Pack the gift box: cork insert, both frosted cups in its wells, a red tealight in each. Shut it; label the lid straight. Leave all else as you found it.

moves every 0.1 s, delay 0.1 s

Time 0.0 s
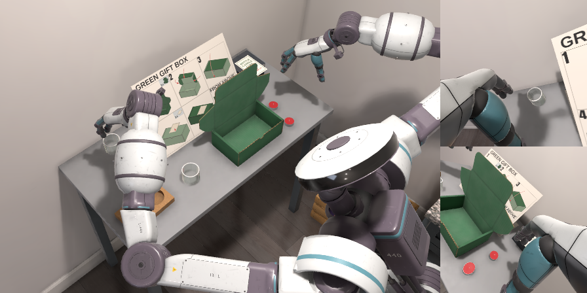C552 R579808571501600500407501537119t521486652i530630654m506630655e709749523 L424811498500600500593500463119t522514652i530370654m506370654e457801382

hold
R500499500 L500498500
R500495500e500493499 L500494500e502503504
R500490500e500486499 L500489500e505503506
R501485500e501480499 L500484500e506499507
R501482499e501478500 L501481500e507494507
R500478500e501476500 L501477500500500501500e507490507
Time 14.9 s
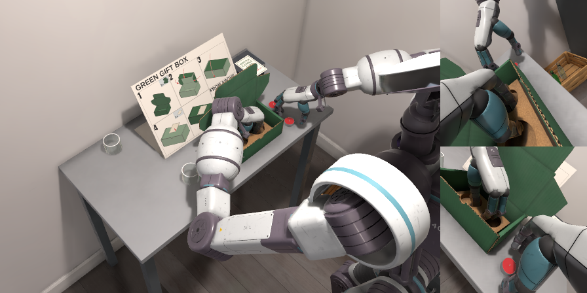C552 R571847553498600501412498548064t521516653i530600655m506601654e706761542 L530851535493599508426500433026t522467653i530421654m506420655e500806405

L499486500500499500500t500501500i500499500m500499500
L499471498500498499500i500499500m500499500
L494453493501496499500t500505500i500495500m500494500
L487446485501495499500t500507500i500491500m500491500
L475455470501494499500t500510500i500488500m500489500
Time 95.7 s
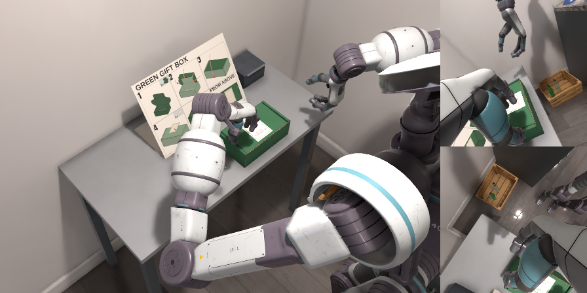C552 R586808549444559558541581458043t521526653i530590655m506590654e711746545 L521810503504600504433506426055t521480654i530405655m506404654e484797380

done
